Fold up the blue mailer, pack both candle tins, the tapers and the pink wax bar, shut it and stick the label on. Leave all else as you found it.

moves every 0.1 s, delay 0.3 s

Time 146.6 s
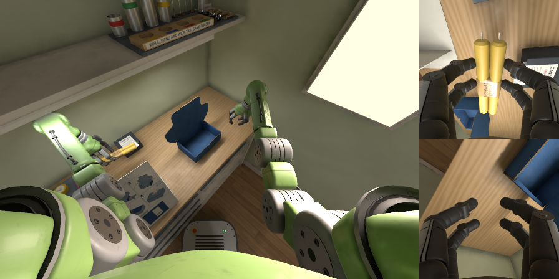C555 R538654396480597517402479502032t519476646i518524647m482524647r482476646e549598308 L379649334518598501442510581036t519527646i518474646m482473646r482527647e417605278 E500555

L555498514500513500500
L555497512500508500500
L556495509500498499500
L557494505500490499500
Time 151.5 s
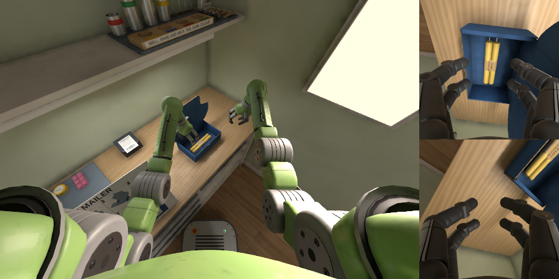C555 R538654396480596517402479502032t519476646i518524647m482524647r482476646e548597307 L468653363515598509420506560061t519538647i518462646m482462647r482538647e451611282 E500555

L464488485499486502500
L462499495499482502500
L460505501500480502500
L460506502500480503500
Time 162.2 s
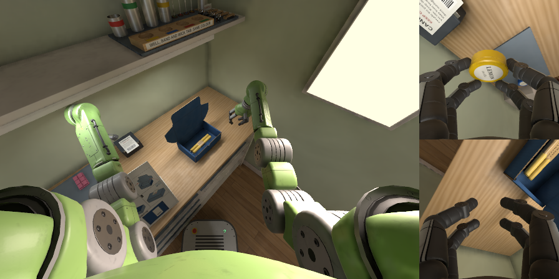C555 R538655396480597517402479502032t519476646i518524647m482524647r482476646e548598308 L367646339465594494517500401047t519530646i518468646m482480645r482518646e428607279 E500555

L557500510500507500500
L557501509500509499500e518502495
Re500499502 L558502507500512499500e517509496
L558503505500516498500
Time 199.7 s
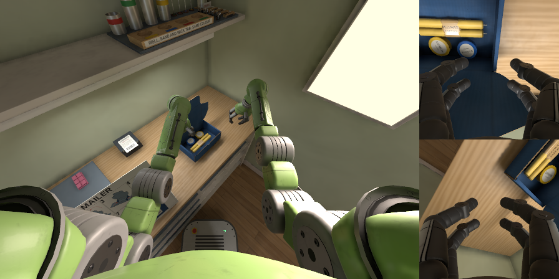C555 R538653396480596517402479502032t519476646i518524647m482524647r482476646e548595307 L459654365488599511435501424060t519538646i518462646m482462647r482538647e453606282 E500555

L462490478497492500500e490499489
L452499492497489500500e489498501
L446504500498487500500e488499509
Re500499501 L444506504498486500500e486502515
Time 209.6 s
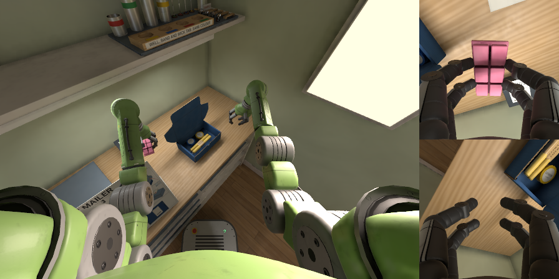C555 R538654396480596517402479502032t519476646i518524647m482524647r482476646e548595308 L421647348493600504408495461040t518528646i518472646m482472647r482528646e441609273 E500555

L546504508500517498500
L538509518500519498500
L532512525501520498500
L529514528502520498500
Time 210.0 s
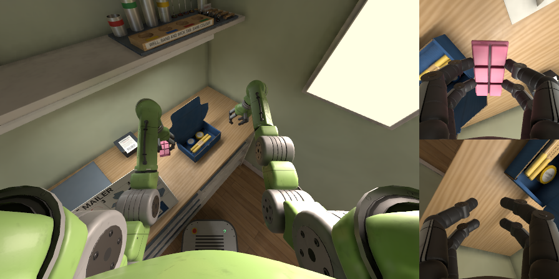C555 R538654396480597517402479502032t519476646i518524647m482524647r482476646e548594308 L443646346495600504402496480040t518528646i518472646m482472647r482528646e447608270 E500555

L529515528502520498500
L529515528502521498500
L528514528502521498500
L528514529502520498500
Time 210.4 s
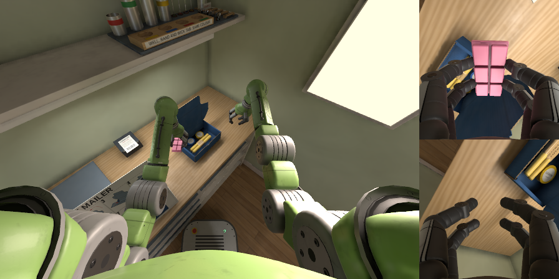C555 R538654396480596517402479502032t519476646i518524647m482524647r482476646e548594308 L457650355498600505400498507040t518528646i518472646m482472647r482528646e451611278 E500555

L528514529503520498500
L528515529503521498500
L528515528503520499500
L525518525502518499500
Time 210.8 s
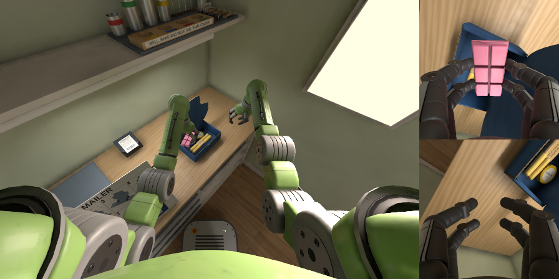C555 R538654396480596517402479502032t519476646i518524647m482524647r482476646e548594307 L469656367502600506407500536040t518528646i518472646m482472647r482528646e455612289 E500555

L520523520502515499500
L511533511502509499500
L503540503
L499538499
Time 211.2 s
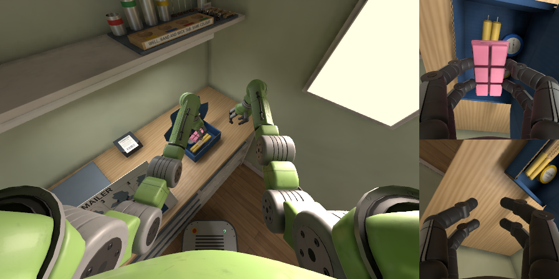C555 R538654396480596517402479502032t519476646i518524647m482524647r482476646e548594307 L481663378506600507420500560040t518528646i518472646m482472647r482528646e460611299 E500555

L498528499
L498521499
L499516499
L499510498
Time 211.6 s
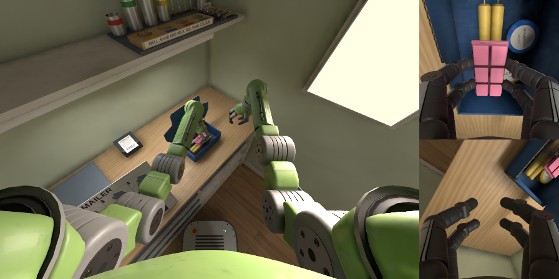C555 R538654396480596517402479502032t519476646i518524647m482524647r482476646e548594307 L484678382507599507425500566040t518528646i518472646m482472647r482528646e461614301 E500555

hold
hold
hold
hold
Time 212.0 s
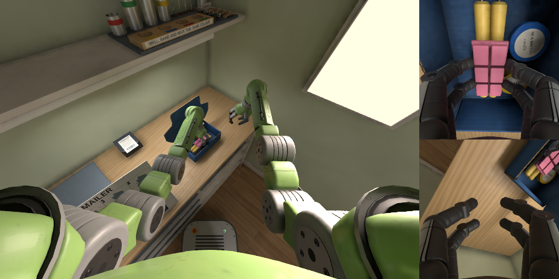C555 R538654396480596517402479502032t519476646i518524647m482524647r482476646e548594307 L484685382507599508425500566040t518528646i518472646m482472647r482528646e461616301 E500555

hold
L498499499
hold
hold
hold
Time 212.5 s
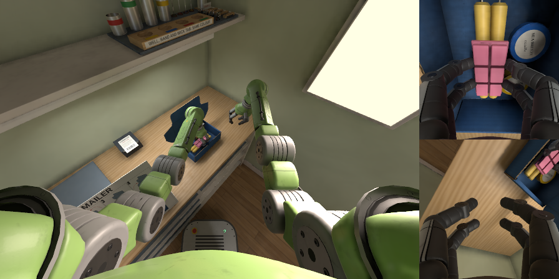C555 R538654396480596517402479502032t519476646i518524647m482524647r482476646e548594307 L484685382507599508425500566040t518528646i518472646m482472647r482528646e461616301 E500555

Rt500498500i500502500m500502500r500498500 Lt500494499i500508499m500510498r500490498
Lt500499500i500501500m500501500r500499500
Rt500498500r500498500 Lt500501500i500499500m500499500r500501500
Lt500502500i500499500m500499500r500502500
Lt500502500i500498500m500498500r500502500
Lt500503500i500498500m500498500r500502500
Lt500507500i500493500m500492500r500507500
Lt500506500
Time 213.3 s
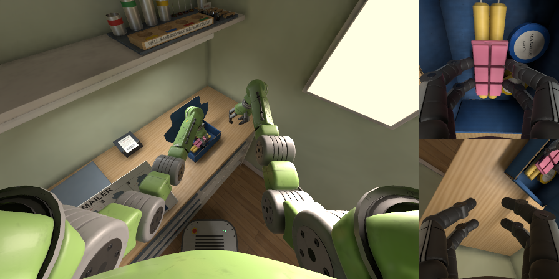C555 R538654396480596517402479502036t519474647i518526647m482526647r482474646e548594307 L483685382507599508425500566044t518530646i518470647m482470647r482530647e461616301 E500555

hold
hold
R499496493501497499500 L499490499
R497490483501490499500 L499471499i500499500
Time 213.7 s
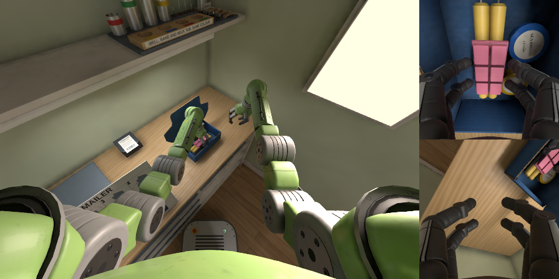C555 R538654396480596517402479502036t519474647i518526647m482526647r482474646e548594307 L483685382507599508425500566055t518536646i518465647m482465647r482535647e461616301 E500555

R496485474502484498500 L499454498
R495481471503482498500e499508482 L498448495
R495482469502482498500 L493451490500502500500e497491498
R495482469502481497500 L485454483500504499500
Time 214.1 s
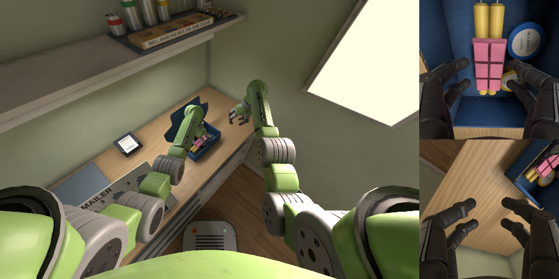C555 R538652393480597516402480497036t519474647i518526647m482526647r482474646e548594304 L483681381507599508425500566058t518537646i518463647m482463647r482537647e460615300 E500555

R495483470502481497500 L479459476500505498500
R495481470502481497500 L477459474501505498500
R495481469502480498500 L475460472501506498500
R494481469502480498500 L476460471500506499500
